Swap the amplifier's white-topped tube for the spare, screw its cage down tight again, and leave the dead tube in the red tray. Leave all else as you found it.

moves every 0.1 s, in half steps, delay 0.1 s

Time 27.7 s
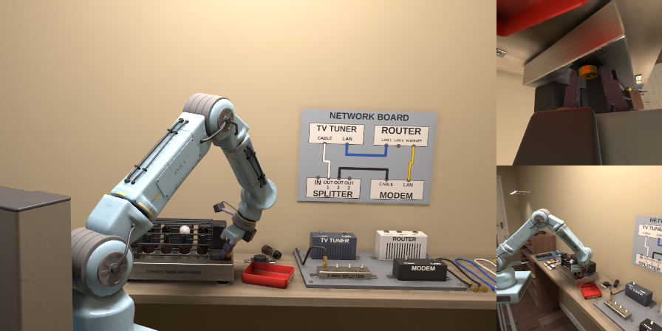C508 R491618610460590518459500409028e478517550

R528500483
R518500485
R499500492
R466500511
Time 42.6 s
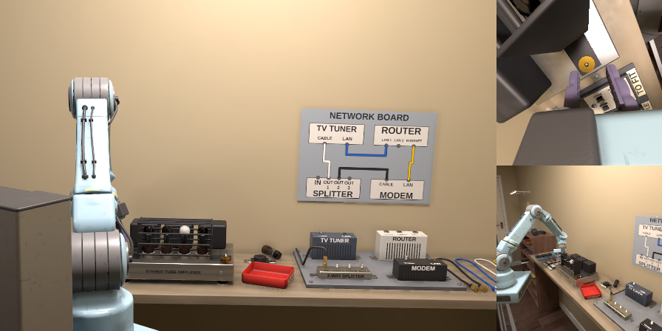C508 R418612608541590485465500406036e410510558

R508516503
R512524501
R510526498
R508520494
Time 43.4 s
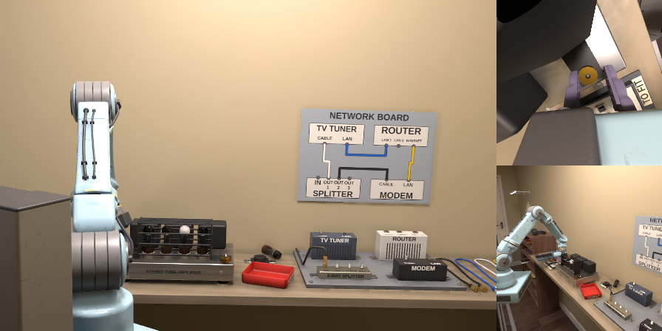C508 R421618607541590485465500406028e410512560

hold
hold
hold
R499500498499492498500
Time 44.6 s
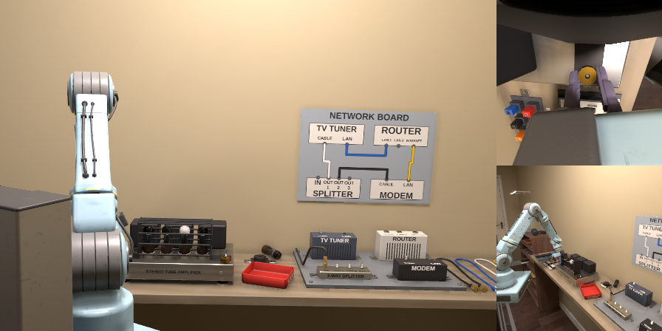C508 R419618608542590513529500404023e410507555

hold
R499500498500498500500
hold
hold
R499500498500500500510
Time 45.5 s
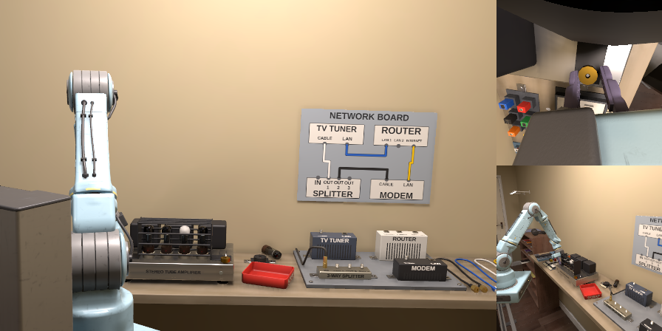C508 R418618608541590515534500406028e410506554

R526500510500508500500
R532500512499508498500
R519500503
R484500490
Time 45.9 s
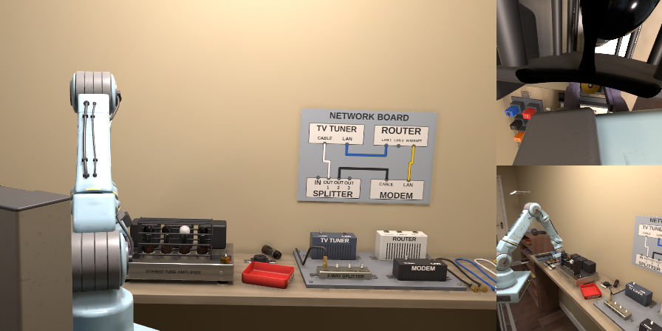C508 R423618609542590513530500405028e412507555

R449500479
R439500482498500501500
R461500496
R506500517
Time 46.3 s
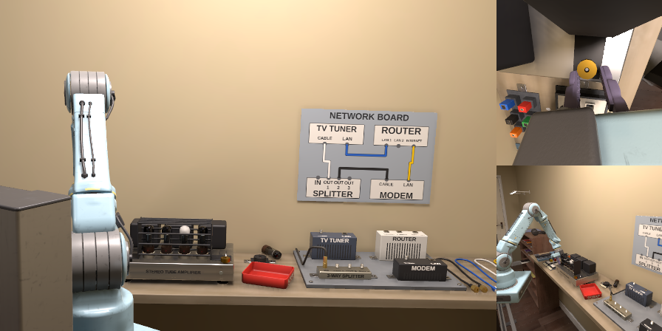C508 R415618607542590513530500405028e408507554

R552502527
R560500517
R538500501
R493500484
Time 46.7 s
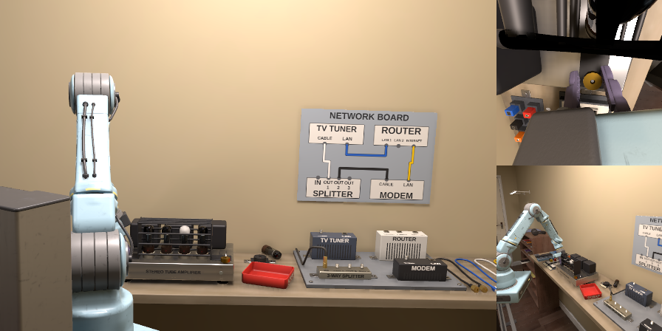C508 R422618610542590512529500404028e411507556

R449498475
R440500483
R463500497
R508500518
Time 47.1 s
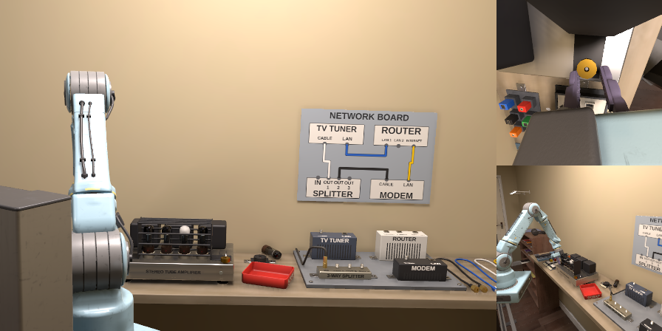C508 R415618607542590513530500405028e408507553

R549500526
R559500515
R538500501
R493500485
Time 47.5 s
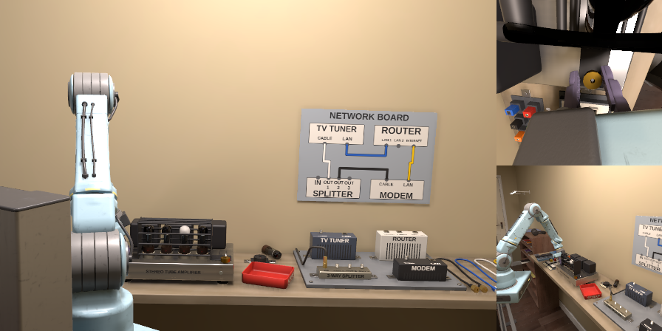C508 R422618610542590512529500404028e411507555

R450498477
R440500483e477500493
R463500497
R508500518
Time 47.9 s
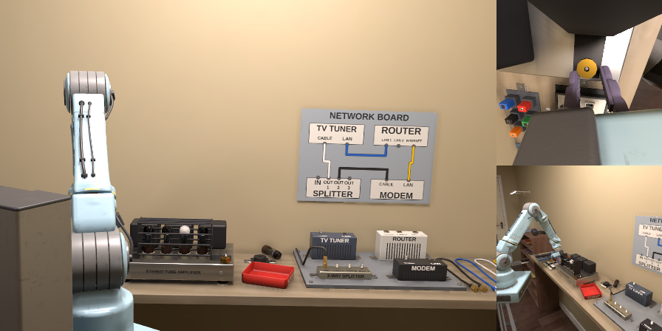C508 R415618607542590513530500405028e408507554

R551500525
R559500515
R538500502
R493500485
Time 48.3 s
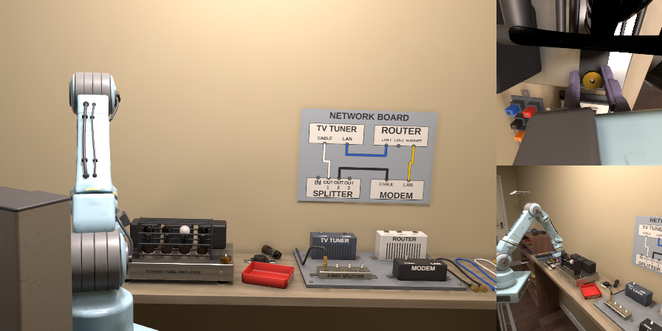C508 R421618610542590512529500404028e412507555

R450498477
R442500483
R463500497
R507500516
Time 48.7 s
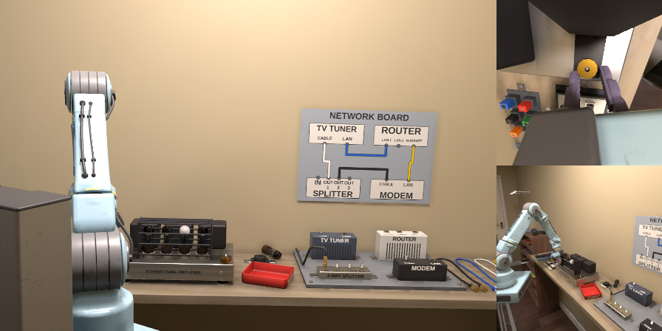C508 R415618607542590513530500405028e408507553

R551500525
R560500517
R538500501
R493500485
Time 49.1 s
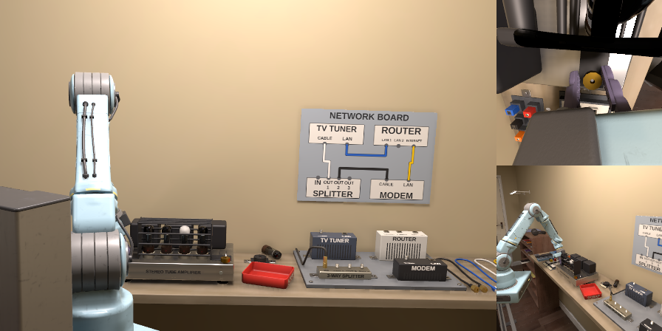C508 R422618610542590512529500404029e411507555

R450498477
R440500483
R462500498
R507500516
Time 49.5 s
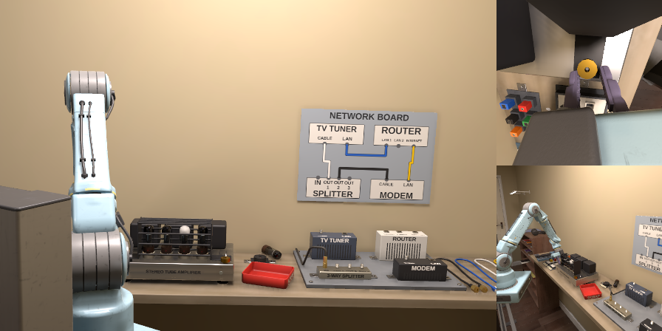C508 R415618607542590513530500405028e408506553

R551500525
R560500517
R536500501
R493500484
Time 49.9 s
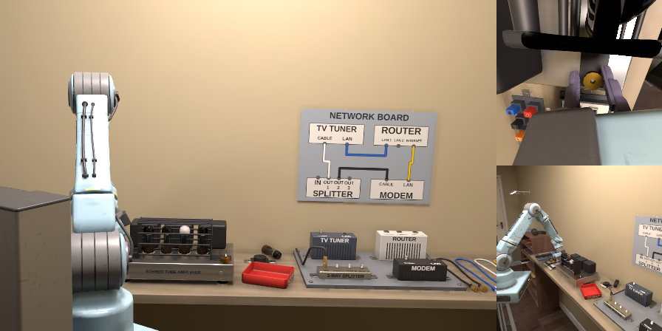C508 R422618610542590512529500404029e411507555

R451498474
R442500478
R468500484e491500495
R494500496
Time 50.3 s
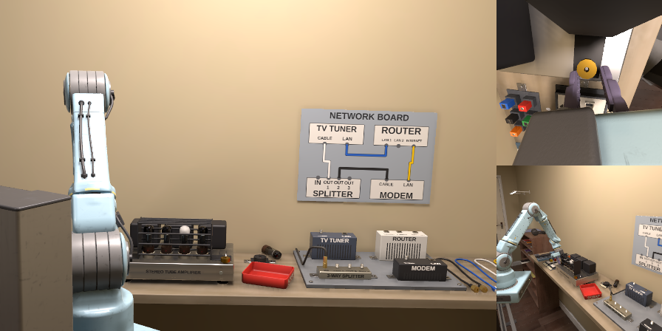C508 R415618606542590513530500405028e408506553

hold
hold
R497500508
R500500520
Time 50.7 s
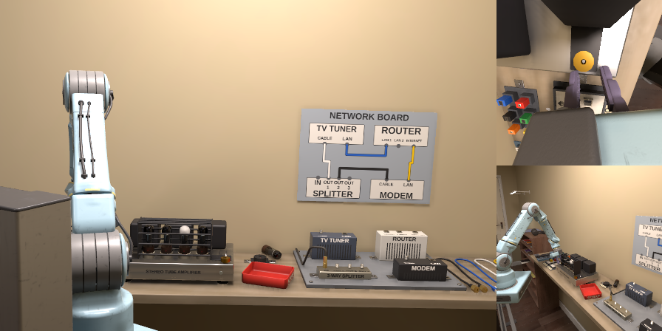C508 R414618606542590513530500405028e408506553

R530500524
R560500521
R555500510
R518500492
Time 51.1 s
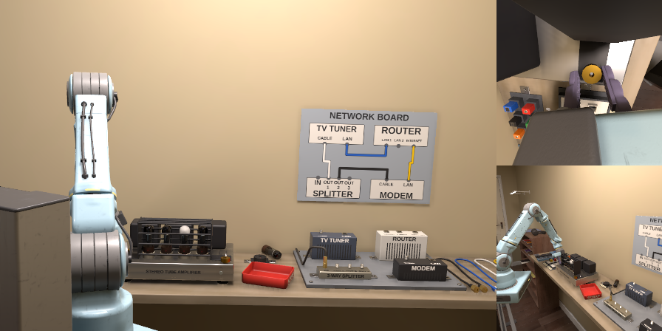C508 R422618610542590512529500404028e412507555

R470498476
R438498480
R449500488
R482500508
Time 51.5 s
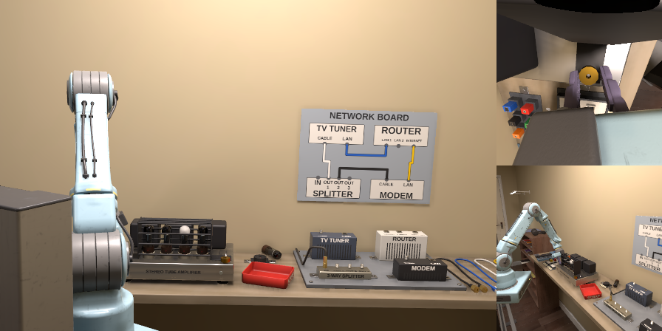C508 R416618607542590513530500405028e409506553

R533502525
R561500523
R552500509
R516500493
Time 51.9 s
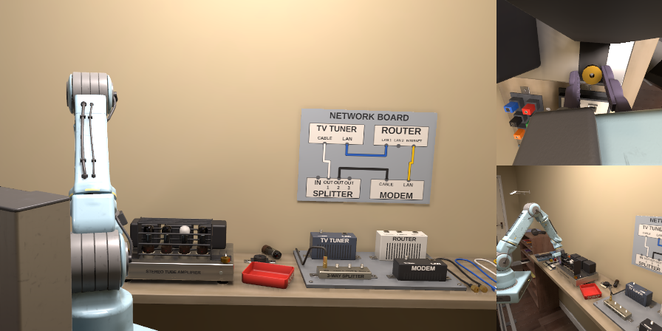C508 R420617610542590512529499404030e411507555

R470500476
R440498479
R449500490
R482500508
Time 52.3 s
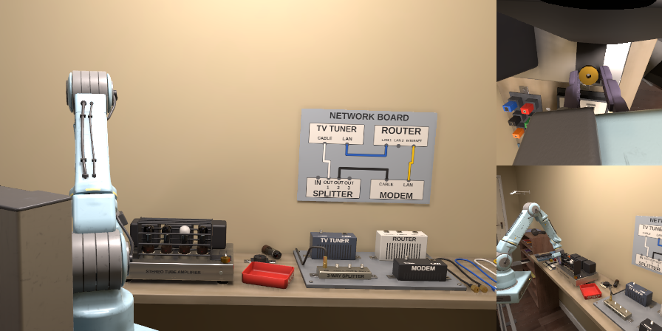C508 R416617607542590513530500405028e409506553

R530502524
R561500523
R552498509
R516500493
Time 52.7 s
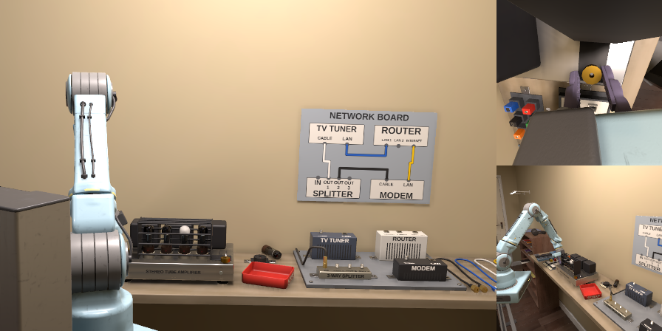C508 R420617610542590512529499404029e411507555

R470500476e491494491
R440498479
R452500491
R484500509
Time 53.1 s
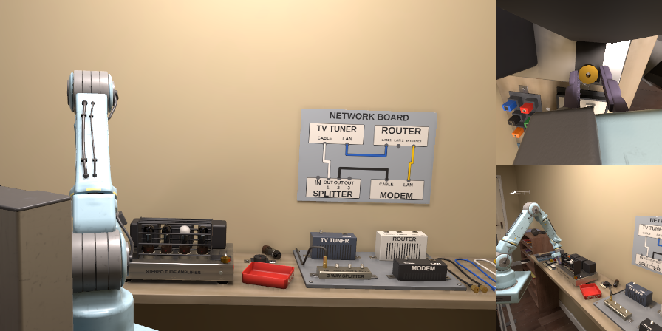C508 R416617607542590513530500405028e409506553

R530502524
R560500521
R550500508
R516500493
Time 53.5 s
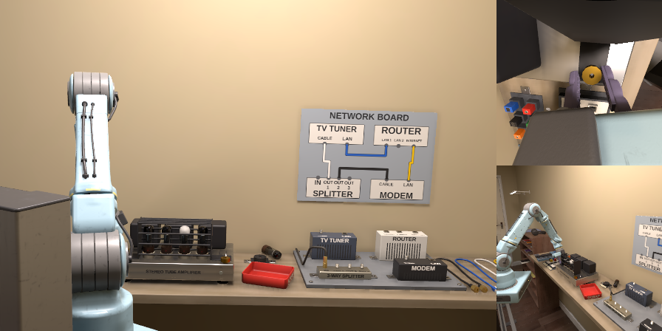C508 R422617610542590512529500404028e412507555

R470498478
R440498479
R451502489
R484500509
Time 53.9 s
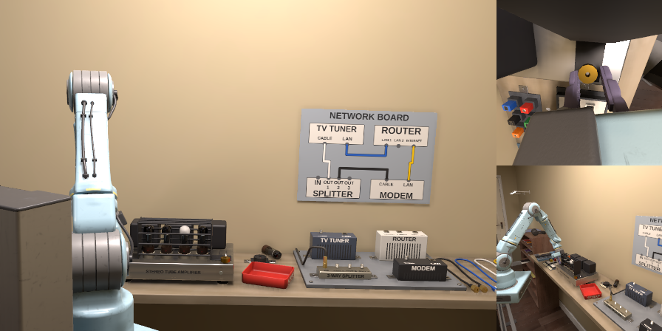C508 R416617607542590513530500405028e409506553

R533500525
R558500522
R533500505
R488500488500500500471
